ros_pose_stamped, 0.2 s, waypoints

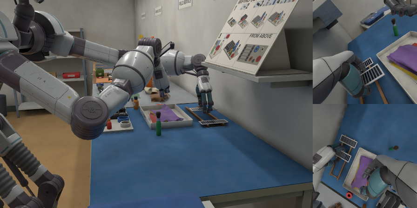R 651 285 196, -10 90 -43, 28 -39 -88, 28, tips 21 34 153, 30 82 154, 6 82 155. L 852 362 62, 3 -2 -100, -34 94 -3, 48, tips 22 -23 153, 30 -91 154, 6 -91 154. Base. Camera 847 -1097 455, -16 96 -25, 99 16 -2
right_pose: {position: {x: 0.6508, y: 0.2845, z: 0.1960}, orientation: {x: -0.833, y: -0.145, z: -0.035, w: 0.533}}
right_gripper: {position: 0.0279}
right_thumb: {thumb_x: 0.0211, thumb_y: 0.0337, thumb_z: 0.1530}
right_index: {index_x: 0.0299, index_y: 0.0819, index_z: 0.1543}
right_middle: {middle_x: 0.0061, middle_y: 0.0821, middle_z: 0.1547}
left_pose: {position: {x: 0.8522, y: 0.3616, z: 0.0617}, orientation: {x: -0.172, y: 0.985, z: -0.014, w: 0.010}}
left_gripper: {position: 0.0482}
left_thumb: {thumb_x: 0.0216, thumb_y: -0.0226, thumb_z: 0.1530}
left_index: {index_x: 0.0299, index_y: -0.0911, index_z: 0.1542}
left_middle: {middle_x: 0.0058, middle_y: -0.0913, middle_z: 0.1545}
base: {forward: 0.0000, left: 0.0000, turn_left: 0.000}

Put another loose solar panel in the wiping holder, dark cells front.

right_pose: {position: {x: 0.6504, y: 0.2849, z: 0.1961}, orientation: {x: -0.833, y: -0.146, z: -0.035, w: 0.532}}
right_thumb: {thumb_x: 0.0211, thumb_y: 0.0343, thumb_z: 0.1531}
right_index: {index_x: 0.0298, index_y: 0.0816, index_z: 0.1547}
right_middle: {middle_x: 0.0062, middle_y: 0.0823, middle_z: 0.1548}
left_pose: {position: {x: 0.8280, y: 0.3609, z: 0.0880}, orientation: {x: -0.167, y: 0.985, z: -0.046, w: 0.024}}
left_gripper: {position: 0.0333}
left_thumb: {thumb_x: 0.0218, thumb_y: -0.0282, thumb_z: 0.1522}
left_index: {index_x: 0.0299, index_y: -0.0874, index_z: 0.1537}
left_middle: {middle_x: 0.0058, middle_y: -0.0888, middle_z: 0.1534}
base: {forward: 0.0001, left: 0.0002, turn_left: 0.000}
